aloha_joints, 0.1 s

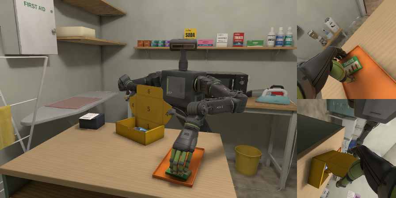R joints 55 65 -47 130 118 -47 -106, 381 -83 163, 64 60 -48, -69 72 -2, 96, tips 15 -17 120, 21 107 124, 4 112 123, -12 112 119, -28 109 99. L joints 78 57 -74 68 68 -58 29, 626 448 42, 1 -5 -100, -97 -25 0, 78, tips 15 0 124, 21 -92 125, 4 -93 125, -12 -94 122, -27 -89 109. Torso joints 365. Base. Camera 1188 861 445, -68 -70 -21, -72 69 1
[1.355, 1.000, -1.296, 1.189, 1.178, -1.005, 0.506, 0.81, 0.015, 0.000, 0.124, 0.021, -0.092, 0.125, 0.004, -0.093, 0.125, -0.012, -0.094, 0.122, -0.027, -0.089, 0.109, 0.952, 1.130, -0.816, 2.264, 2.053, -0.826, -1.859, 1.00, 0.015, -0.017, 0.120, 0.021, 0.107, 0.124, 0.004, 0.112, 0.123, -0.012, 0.112, 0.119, -0.028, 0.109, 0.099, 0.365, 0.000, 0.000, 0.000]

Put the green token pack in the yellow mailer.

[1.352, 0.991, -1.293, 1.169, 1.179, -0.996, 0.503, 0.74, 0.015, -0.004, 0.124, 0.021, -0.089, 0.126, 0.004, -0.091, 0.125, -0.012, -0.090, 0.122, -0.028, -0.091, 0.109, 0.952, 1.132, -0.815, 2.265, 2.054, -0.825, -1.859, 1.00, 0.015, -0.017, 0.120, 0.021, 0.112, 0.121, 0.004, 0.112, 0.123, -0.012, 0.112, 0.119, -0.028, 0.109, 0.099, 0.365, 0.000, 0.000, -0.001]
